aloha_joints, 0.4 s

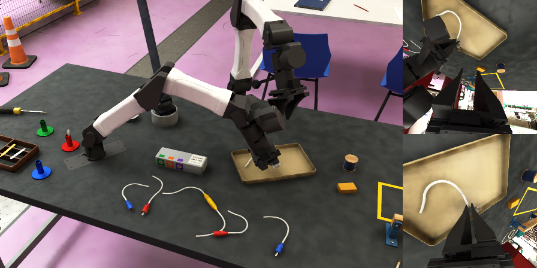R joints 44 51 57 43 85 73, 443 142 887, 29 40 -87, 39 78 49, 7. L joints 16 1 96 53 94 11, 407 203 1013, 50 -7 -87, 8 100 -4, 30. Camera 1115 -555 1680, -68 44 -59, 54 84 0
[0.281, 0.019, 1.682, 0.920, 1.639, 0.194, 0.40, 0.762, 0.886, 0.999, 0.745, 1.486, 1.269, 0.10]

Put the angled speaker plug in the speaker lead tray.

[0.280, 0.019, 1.682, 0.920, 1.639, 0.194, 0.40, 0.762, 0.886, 1.018, 0.726, 1.487, 1.270, 0.00]
